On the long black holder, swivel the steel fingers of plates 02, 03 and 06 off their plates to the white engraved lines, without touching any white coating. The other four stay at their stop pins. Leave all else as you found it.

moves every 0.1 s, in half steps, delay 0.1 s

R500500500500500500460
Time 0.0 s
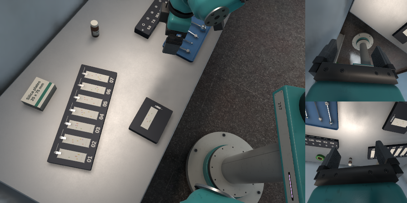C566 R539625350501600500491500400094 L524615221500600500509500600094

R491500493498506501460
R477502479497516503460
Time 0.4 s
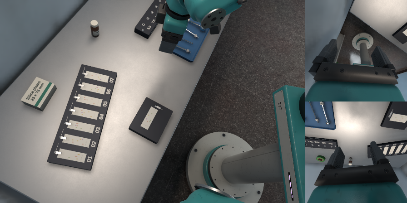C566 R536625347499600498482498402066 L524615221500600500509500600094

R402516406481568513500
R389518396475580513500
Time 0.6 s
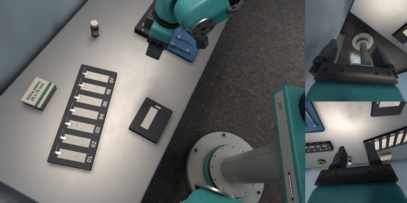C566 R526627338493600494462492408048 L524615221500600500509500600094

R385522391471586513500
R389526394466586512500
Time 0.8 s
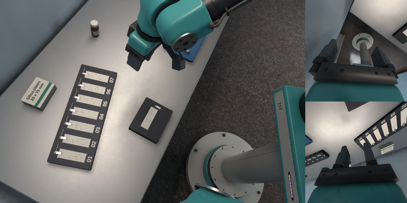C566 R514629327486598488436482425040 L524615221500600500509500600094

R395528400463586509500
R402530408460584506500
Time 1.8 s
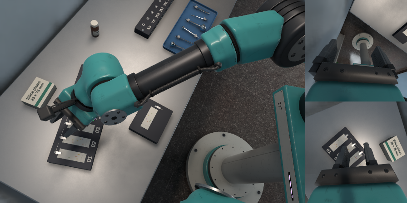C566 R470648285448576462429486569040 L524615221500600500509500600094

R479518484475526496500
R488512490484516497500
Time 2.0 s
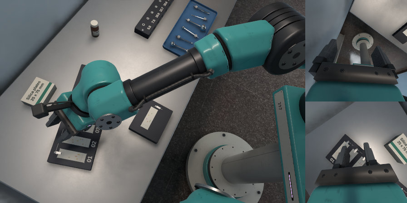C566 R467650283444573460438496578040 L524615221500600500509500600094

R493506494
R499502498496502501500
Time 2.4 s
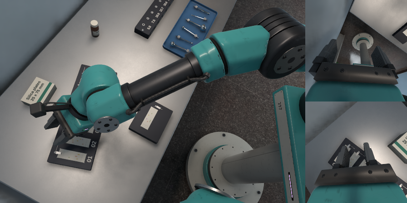C566 R466651282442571459442500581040 L524615221500600500509500600094

hold
R499510503
R498524505
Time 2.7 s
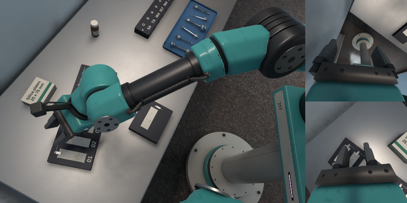C566 R466651282443571459442500581040 L524615221500600500509500600094

R498534507
R499534503
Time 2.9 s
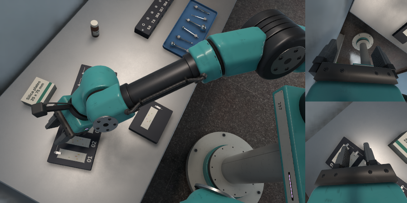C566 R466655283443571459442500581040 L524615221500600500509500600094

R500528500
R498518501
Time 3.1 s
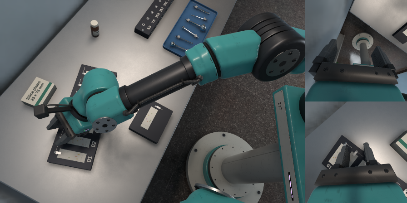C566 R466658283443571459442500581040 L524615221500600500509500600094

R498510505
R499506509
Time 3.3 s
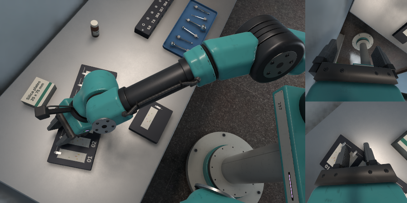C566 R465660283443571459442500581040 L524615221500600500509500600094

R499502513
R499500515
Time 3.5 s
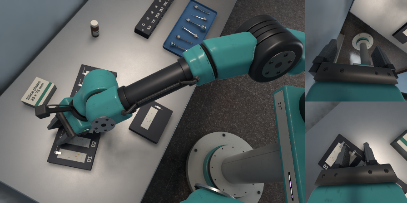C566 R465660284443571459442500581040 L524615221500600500509500600094

R498500518
R496500518
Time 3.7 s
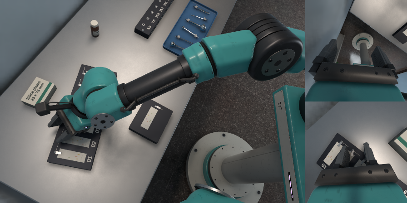C566 R465660286443571459442500581040 L524615221500600500509500600094

R493500515
R489500510
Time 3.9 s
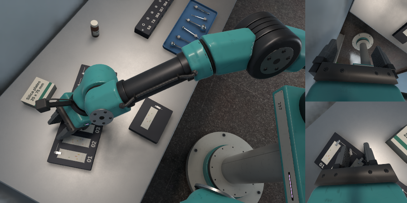C566 R465660288443571459442500581040 L524615221500600500509500600094

R489500506
R493500505
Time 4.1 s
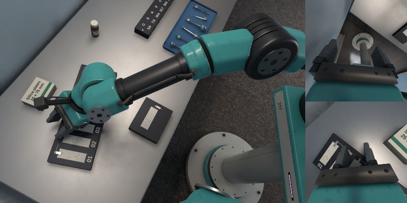C566 R463660288443571459442500581040 L524615221500600500509500600094

R495498504
hold
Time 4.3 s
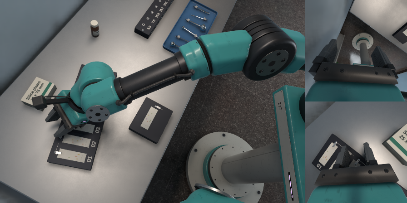C566 R463660289443571459442500581040 L524615221500600500509500600094

hold
hold
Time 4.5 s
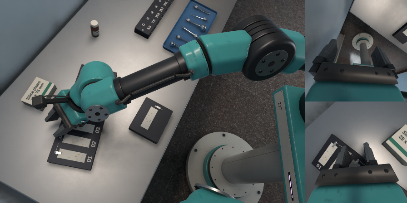C566 R463660289443571459442500581040 L524615221500600500509500600094

R504492499
R509484501
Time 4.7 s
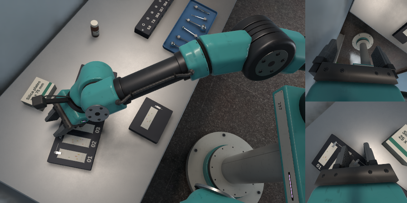C566 R463660289443571459442500581040 L524615221500600500509500600094

R516488513
R520500527
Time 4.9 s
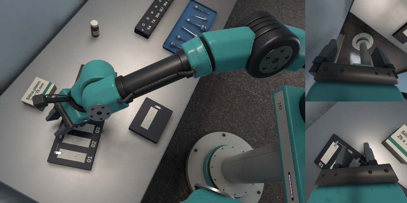C566 R464658289442571459442500581040 L524615221500600500509500600094

R517510524
R509512514
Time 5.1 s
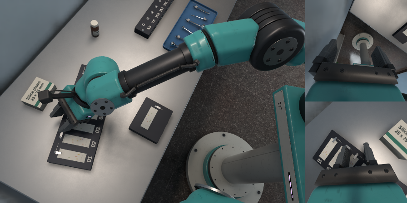C566 R466658293442571459442500581040 L524615221500600500509500600094

R503510508
R500504511
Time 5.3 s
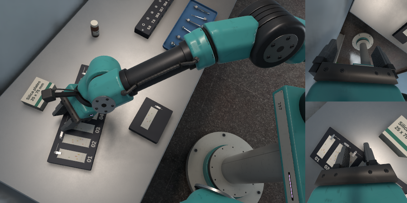C566 R467660294443571459442500581040 L524615221500600500509500600094

R499500513
R498500518
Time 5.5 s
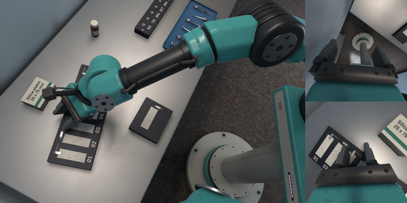C566 R467660295443571459442501581040 L524615221500600500509500600094

R496500518
R494500517
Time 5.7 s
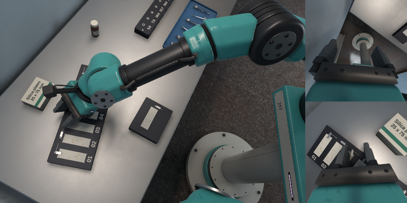C566 R467660297443571459442500581040 L524615221500600500509500600094

R491500512
R489500510
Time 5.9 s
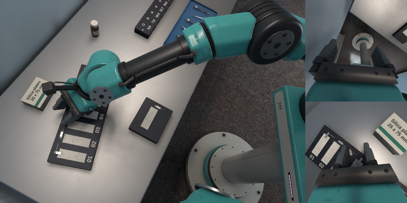C566 R466660298443571459442500581040 L524615221500600500509500600094

R491500505
R492500503
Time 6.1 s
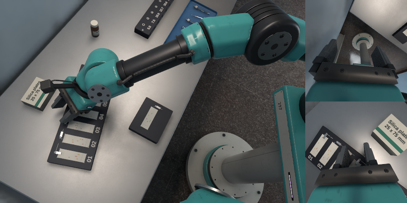C566 R465660299443571459442500581040 L524615221500600500509500600094

hold
hold
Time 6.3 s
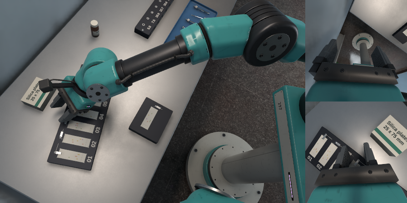C566 R464660299443571459442501581040 L524615221500600500509500600094

hold
R504490500
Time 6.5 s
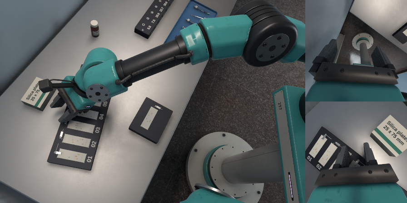C566 R464660299443571459442500581040 L524615221500600500509500600094

R508482504
R510482516
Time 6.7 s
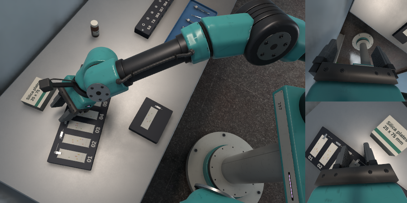C566 R465659300442571459442500581040 L524615221500600500509500600094

R510488533
R515490558
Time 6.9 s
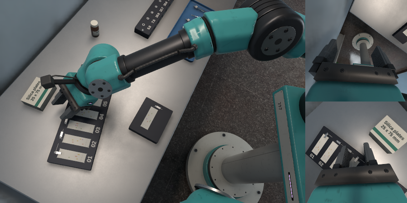C566 R466657302442571459442500581040 L524615221500600500509500600094

R523492579
R526498588
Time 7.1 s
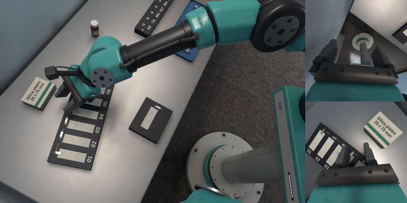C566 R468656309442571459442500581040 L524615221500600500509500600094

R525506578
R518508560
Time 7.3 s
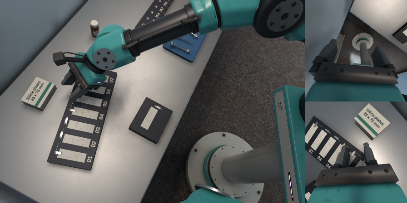C566 R471656318442570459442500581040 L524615221500600500509500600094

R509506537
R504506516
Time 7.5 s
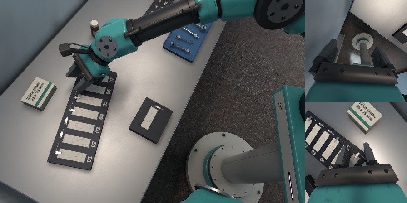C566 R472657324442570458442500581040 L524615221500600500509500600094

hold
hold
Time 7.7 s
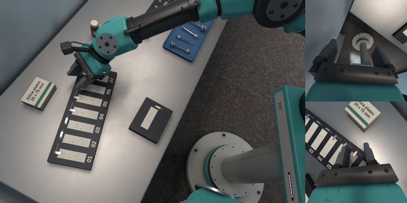C566 R473657325443571458442500581040 L524615221500600500509500600094

hold
R502506499
R502512499
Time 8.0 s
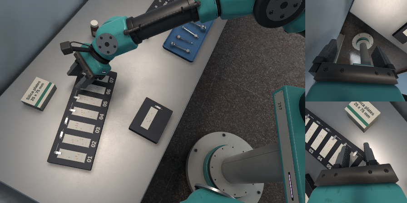C566 R473657325443571458442500581040 L524615221500600500509500600094

R500512500
R498510501
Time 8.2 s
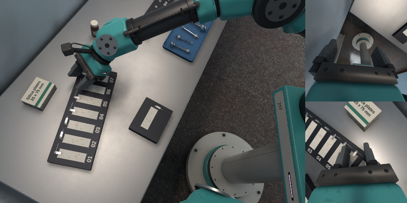C566 R473659325443571459442500581040 L524615221500600500509500600094

R498506505
R497504510
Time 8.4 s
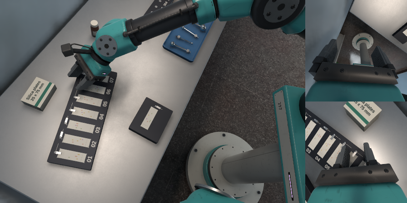C566 R473660325443571459442500581040 L524615221500600500509500600094

R499500513
R500500517
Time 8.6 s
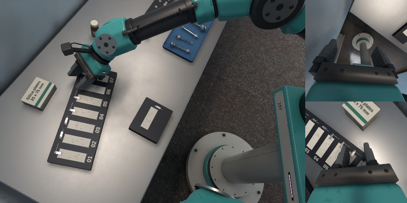C566 R472660326443571458442501581040 L524615221500600500509500600094

R496500518
R494500517
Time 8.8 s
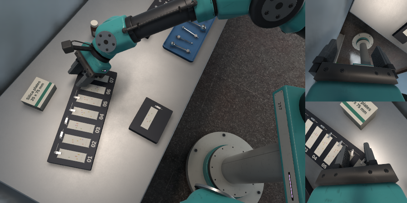C566 R472660328443571458442500581040 L524615221500600500509500600094

R492502514
R491500510
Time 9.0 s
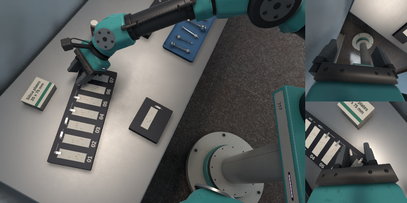C566 R472660330443571458442501581040 L524615221500600500509500600094

R491500505
R492498503
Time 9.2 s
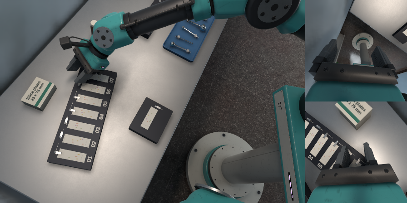C566 R471660331443571458442501581040 L524615221500600500509500600094

R496500501
hold
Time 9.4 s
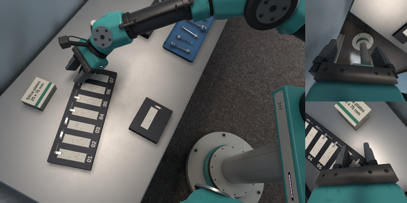C566 R470660331443571458442501581040 L524615221500600500509500600094

hold
R500498500
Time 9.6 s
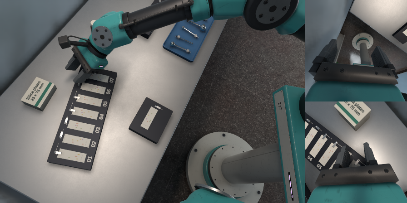C566 R470660331443571458442501581040 L524615221500600500509500600094

R503488501
R506474500
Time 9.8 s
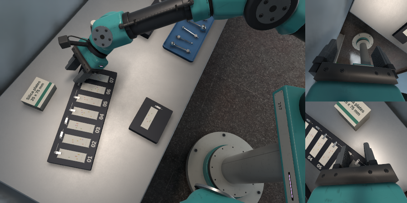C566 R470660331443571458442501581040 L524615221500600500509500600094

R513454500
R519438499502500499540
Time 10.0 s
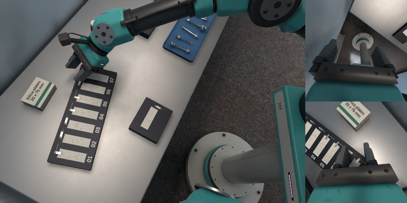C566 R471656331443571458442500581040 L524615221500600500509500600094

R532422501502500499540
R544418499500500500540
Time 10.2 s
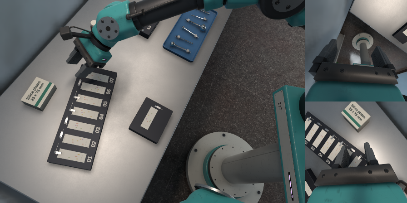C566 R473649331443571459442500581047 L524615221500600500509500600094

R555424499500500500540
R559438499499500498534
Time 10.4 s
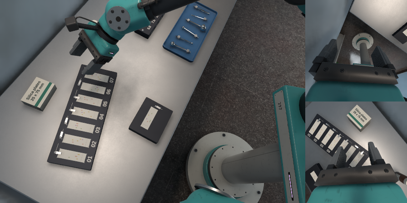C566 R479639331442571459442500582065 L524615221500600500509500600094

R549456501
R532472499
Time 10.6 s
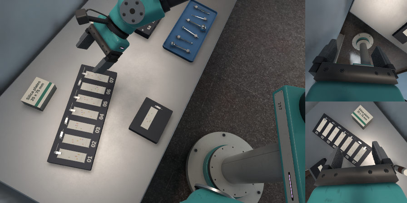C566 R485633331442571459442500582083 L524615221500600500509500600094

R515488499
R504496500
